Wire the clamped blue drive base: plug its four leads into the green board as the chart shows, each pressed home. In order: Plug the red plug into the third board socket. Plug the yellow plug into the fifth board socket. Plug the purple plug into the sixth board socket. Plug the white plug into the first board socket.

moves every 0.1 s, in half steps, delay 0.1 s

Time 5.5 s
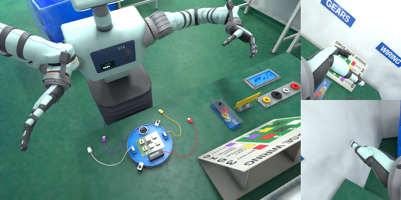C551 R442590303557540428422500438017t550581568i518607594m503614598e369549363 L573603387446513417416493554081t513510603i518411604m503411605e556629499

Rt474466496i500454500m502452457
Rt481475494i501477497
Rt488485495i500492498
Rt494493499i500496499
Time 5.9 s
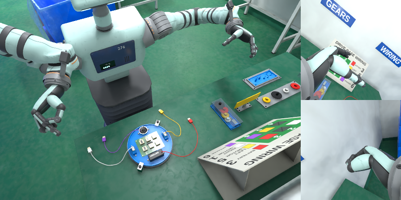C551 R442590303557540428422500438000t524544571i514544606m505537566e369549363 L573603387446513417416493554081t513510603i518411604m503411605e556629499

Rt498498499i500496499m500500499
R490498498502502495500t499499499i500498499
R476498489507508484500e484506501
R457500478511518470500e473508507
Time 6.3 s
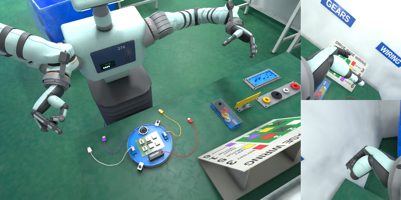C551 R441590303557539428421503439000t518537568i515540604m505536562e367550363 L573603387446513417416492554081t513510603i518411604m503411605e556629499

R438506472515526452500e458516509
R424514465522532437500e445526510
R416526464529538423500i500501501e438534507
R413544465534546408500e433546502
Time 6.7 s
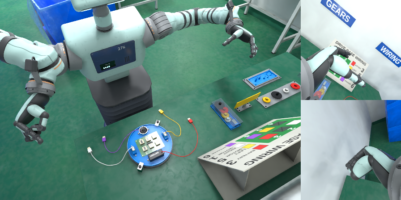C551 R427593295555527421420544460000t518537568i515538604m505536562e355556365 L573603387446513417416493554081t513510603i518411604m503411605e556629499

R419562470541554396500e433558498
R438582476549558388500i500501500e437570489
R466600487558560383500e446580480
R498610499569562382500e455588468
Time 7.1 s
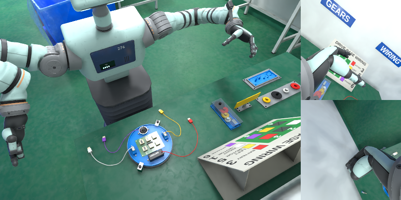C551 R411608289536517408476597509000t518537568i515539604m505536562e340572362 L573602387446513417416493554081t513510603i518411604m503411605e556629499

R534614513579562384500i500499500e472592456
R564610527588560393500e487592446
R591600542596554405500i500499500e504588438
R608584552600548420500i500501500e522580433
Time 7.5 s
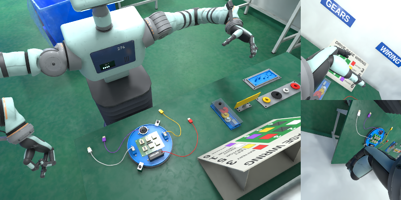C551 R421635292521551417566555551000t518537568i515539604m505536562e337592351 L573602387446514417416493554081t513510603i518411604m503411605e556629499

R613568561601542434500e534566436
R611552566596536449500e541550440
R600538565589530464500e548540443
R584530561578524474500i500501501e548530452
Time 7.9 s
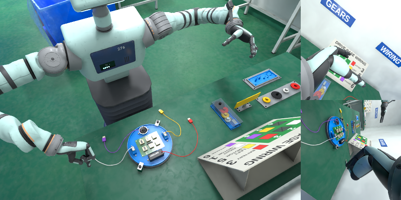C551 R446650307533587462591482538000t518537568i515538604m505536562e346603337 L573602387446514417416493554081t513510603i518411604m503411605e556629499

R566522552565520483500e544518461
R549514542551514490500e538508469
R532512530535510496500i499501500e530514478
R517504516519506498500e516508490
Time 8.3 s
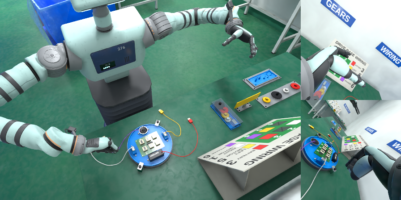C551 R461656318540592499591460511000t518537568i515539604m505536562e354606330 L573603387446513417416492554081t513510603i518411604m503411605e556629499

R505500509
Ri500499500
hold
Ri500500501
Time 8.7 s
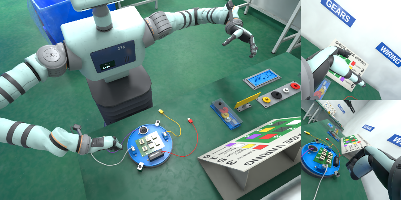C551 R462656320541591503591459507000t518537568i515540604m505536562e355606330 L573603387446513417416493554081t513510603i518411604m503411605e556629499

hold
hold
R497496503
R497494503
hold
